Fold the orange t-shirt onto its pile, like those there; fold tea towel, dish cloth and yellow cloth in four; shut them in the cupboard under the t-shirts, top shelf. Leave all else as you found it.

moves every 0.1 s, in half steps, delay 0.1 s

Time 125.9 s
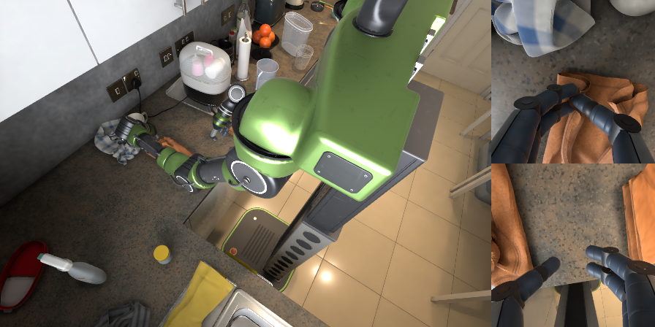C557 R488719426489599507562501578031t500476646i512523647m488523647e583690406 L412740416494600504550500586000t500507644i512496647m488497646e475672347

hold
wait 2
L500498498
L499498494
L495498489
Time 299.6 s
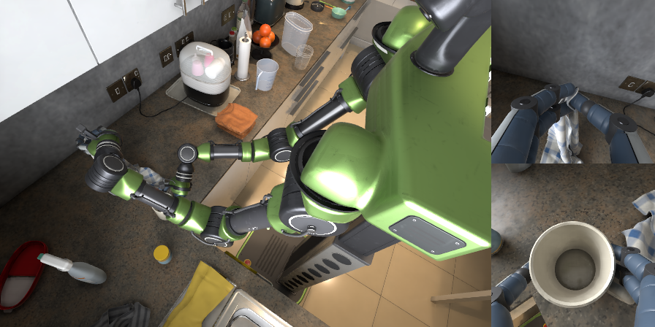C557 R440730345443577470453500588076t500453645i512546646m488546646e550679386 L390660369423542548546484587000t500504645i512494647m488496646e498682308

R506468505
R507444509
R511428513500502500500
R514422524
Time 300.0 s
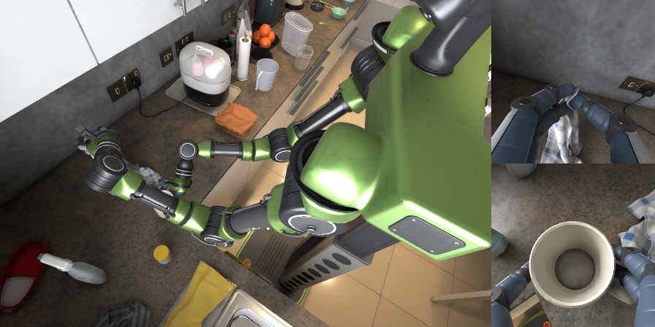C557 R441724346443577470453500588076t500453645i512546646m488546646e551679386 L390660369423543548546484587000t500504645i512494647m488496646e498682308

R514428534500504500500
R517442548498506500500
R520454560498508500500
R522466571500508500500
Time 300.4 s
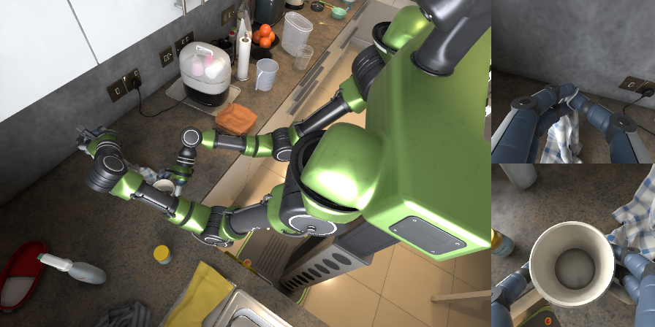C557 R443712352443577471456501590076t500453645i512546646m488546646e553681388 L390660369423542548546484587000t500504645i512494647m488496646e498682308

R524472579500508502500
R525478581500510502500
R525480583500510500500
R521480585500510500500
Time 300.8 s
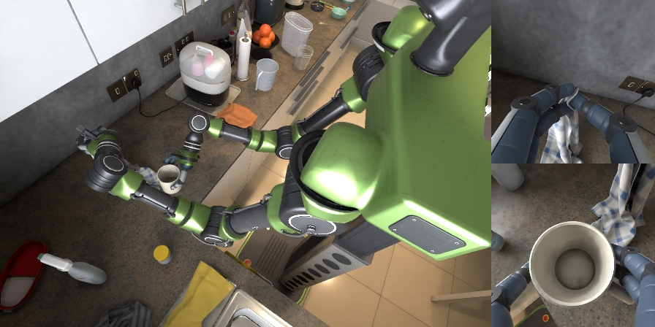C557 R447708366441576474461501592076t500453645i512546646m488546646e557683392 L390660369423542548546484587000t500504645i512494647m488496646e498682308

R517482584500510500500
R511484586502512500500
R507488585502512500500
R501492587500512500500
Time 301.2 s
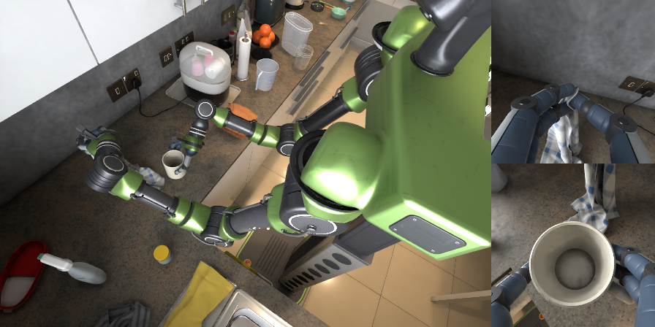C557 R449705381439576478467500594076t500453645i512546646m488546646e560684397 L390660369423542548546484587000t500504645i512494647m488496646e498682308

R497494586500512500500
R491496585500512500500
R485496585500510500500
R477498582500508500500
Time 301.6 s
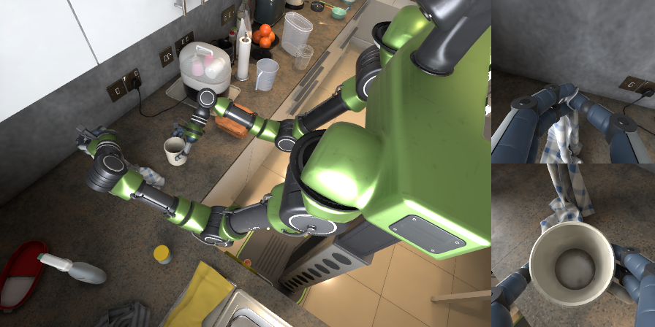C557 R447705397438576483474501596076t500453645i512546646m488546646e559684401 L390660369423542548546484587000t500504645i512494647m488496646e498682308

R469496577502508500500
R462496572
R457496566
R460496552500502500500
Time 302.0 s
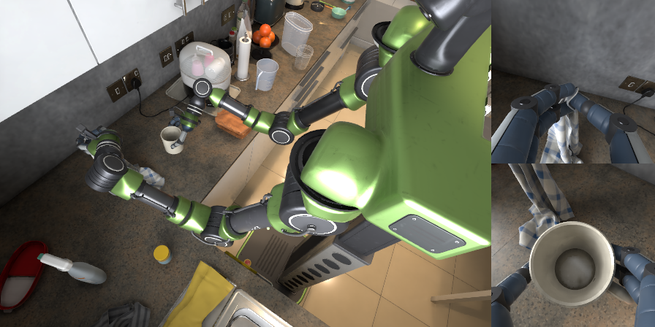C557 R441705410438577485477500597076t500453645i512546646m488546646e554680407 L390660369423543548546484587000t500504645i512494647m488496646e498682308

R468496539
R482496520
R495496510
hold
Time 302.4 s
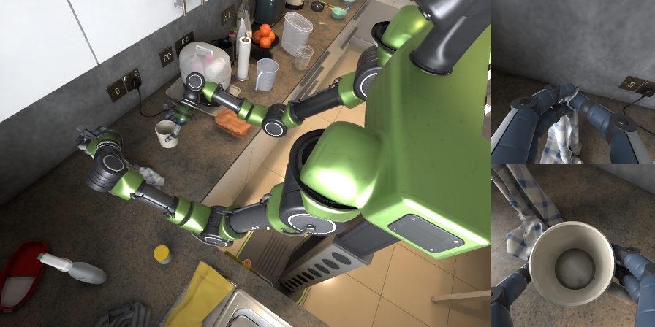C557 R435705417438577485478501598076t500453645i512546646m488546646e547674412 L390660369423543548546484587000t500504645i512494647m488496646e498682308

hold
hold
hold
R504502500 L502502500
R504514500e496514502 L504514500e496516502
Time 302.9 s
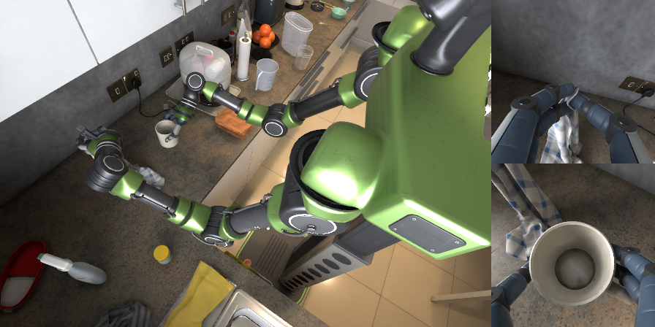C557 R435705417438577486478501598076t500453645i512546646m488546646e547674412 L390660369423542548546484587000t500504645i512494647m488496646e498682308

R504532498e496532502 L504534500e496534502
R504548498e496548502 L504550500e498548502
R502556500e498550502 L502558500e500552500
R502556500e498550502 L502558500e500552500
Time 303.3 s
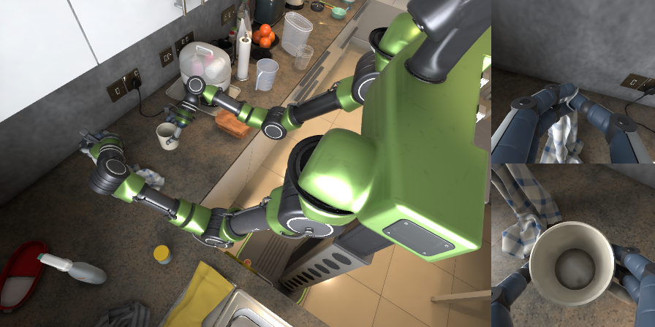C557 R435710417438577486478501598076t500453645i512546646m488546646e547679412 L390666369423543548546484587000t500504645i512494647m488496646e498687308

R504552500e498548502 L504552500e498550500
R504538500e496546502 L504536498e494546501
Re496530502 L504518498e492530503
hold
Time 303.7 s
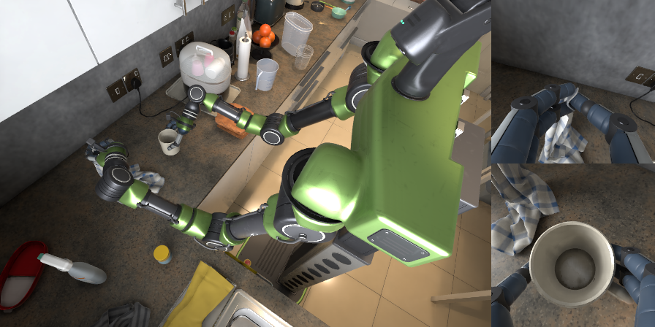C557 R435720417438577486478501598076t500453645i512546646m488546646e547688411 L390676369423543548546484587000t500504645i512494647m488496646e498697308

L504498500
hold
hold
hold
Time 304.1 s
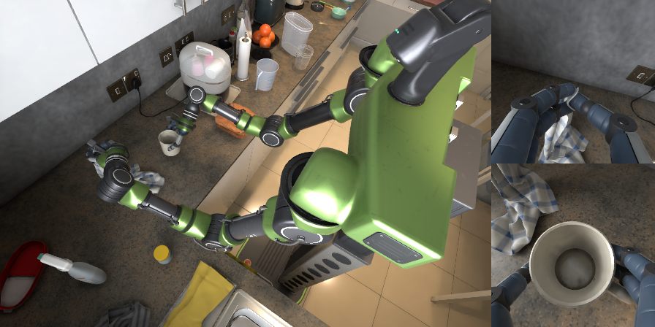C557 R435721417438577486478501598076t500453645i512546646m488546646e547690412 L390676369423542548546484587000t500504645i512494647m488496646e498698308

hold
B506500500
B516500499
B527500499
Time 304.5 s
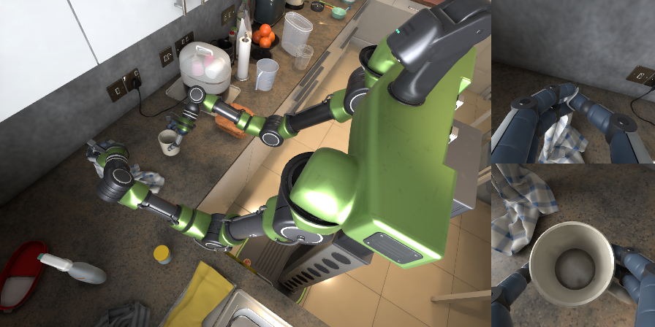C557 R434720417437577486478500598076t500453645i512546646m488546646e546690412 L390676369423542548546484587000t500504645i512494647m488496646e497698309

B536500498
B543499498
B547499498
B547500498
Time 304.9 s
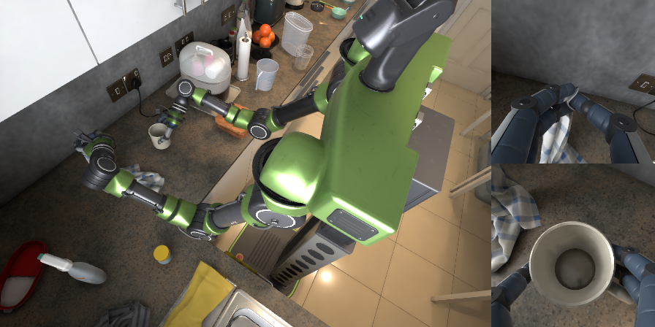C557 R420721427438577486479501598076t500453645i512546646m488546646e534690420 L375677380424543549547484587000t500504645i512494647m488496646e485698317

B545500498
B540500498
B533500499
B523500499
